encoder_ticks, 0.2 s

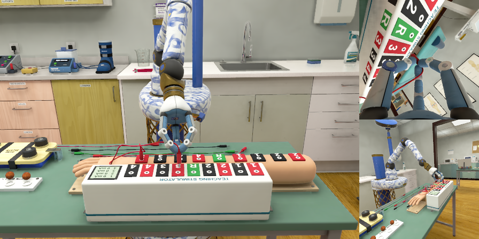R joints -21 37 -20 110 -30 -17 37, 686 63 985, 75 8 -66, 65 6 75, 6, tips 0 -16 147, 7 2 142, -8 3 143. Torso joints 582. Base. Camera 1327 74 1297, -94 -1 -34, -1 100 -2
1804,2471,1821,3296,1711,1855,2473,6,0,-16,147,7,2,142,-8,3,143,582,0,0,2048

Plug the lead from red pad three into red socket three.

1800,2473,1817,3297,1716,1853,2471,0,0,-16,147,0,1,138,0,2,139,582,0,0,2048
